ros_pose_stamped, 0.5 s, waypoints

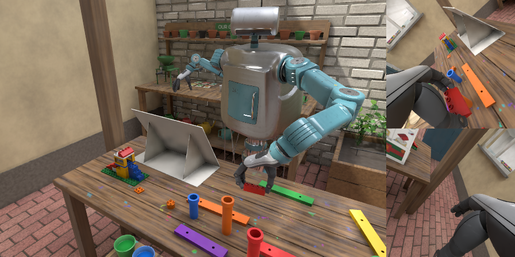R 97 -580 218, 0 -1 -100, 97 -26 0, 96, tips 15 -12 123, 21 106 124, 4 106 125. L 530 432 192, 0 0 -100, -46 89 0, 57, tips 15 -11 125, 24 -83 125, 6 -83 125. Base. Camera 1043 824 654, -54 -74 -40, -80 60 -2
right_pose: {position: {x: 0.0975, y: -0.5797, z: 0.2183}, orientation: {x: 0.794, y: 0.609, z: -0.002, w: 0.004}}
right_gripper: {position: 0.0960}
right_thumb: {thumb_x: 0.0150, thumb_y: -0.0120, thumb_z: 0.1231}
right_index: {index_x: 0.0212, index_y: 0.1056, index_z: 0.1242}
right_middle: {middle_x: 0.0040, middle_y: 0.1063, middle_z: 0.1253}
left_pose: {position: {x: 0.5299, y: 0.4317, z: 0.1917}, orientation: {x: -0.239, y: 0.971, z: 0.000, w: 0.000}}
left_gripper: {position: 0.0570}
left_thumb: {thumb_x: 0.0150, thumb_y: -0.0113, thumb_z: 0.1245}
left_index: {index_x: 0.0237, index_y: -0.0832, index_z: 0.1253}
left_middle: {middle_x: 0.0061, middle_y: -0.0835, middle_z: 0.1250}
base: {forward: 0.0000, left: 0.0000, turn_left: 0.000}

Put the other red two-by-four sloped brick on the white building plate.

right_pose: {position: {x: 0.0982, y: -0.5807, z: 0.2175}, orientation: {x: 0.793, y: 0.609, z: -0.002, w: 0.003}}
left_pose: {position: {x: 0.5306, y: 0.4308, z: 0.1918}, orientation: {x: -0.239, y: 0.971, z: 0.002, w: 0.000}}
left_gripper: {position: 0.0425}
left_thumb: {thumb_x: 0.0188, thumb_y: -0.0521, thumb_z: 0.1133}
left_index: {index_x: 0.0219, index_y: -0.0605, index_z: 0.1214}
left_middle: {middle_x: 0.0056, middle_y: -0.0628, middle_z: 0.1200}
base: {forward: 0.0840, left: -0.1005, turn_left: -0.251}
